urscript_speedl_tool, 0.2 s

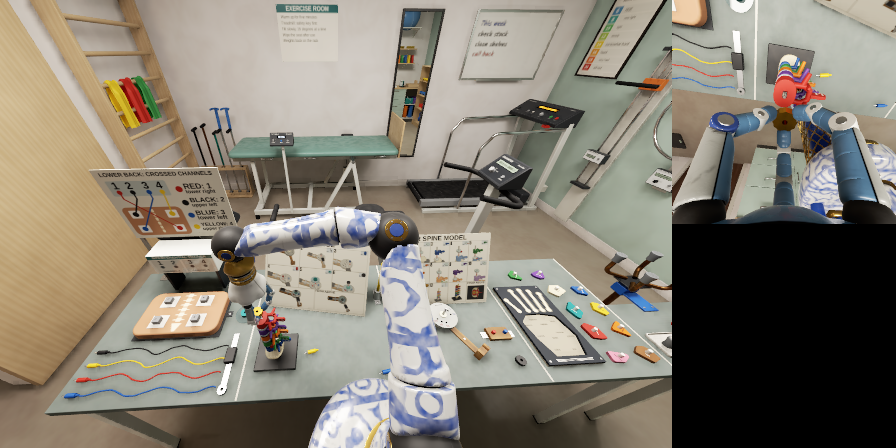R -217 563 341, -1 100 1, 95 2 -32, 22, tips 0 -18 146, 17 10 145, -17 10 146. Base. Camera 852, 0 61 79, 100 0 0

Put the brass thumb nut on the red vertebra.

speedl(in_tool([0.021, -0.013, 0.033, 0.00, 0.00, 0.00]), a=5)
rq_move(242)
set_thumb([0.000, 0.000, 0.000])
set_index([0.000, 0.000, 0.000])
set_middle([0.000, 0.000, 0.000])
set_base([0.000, 0.000, 0.00])
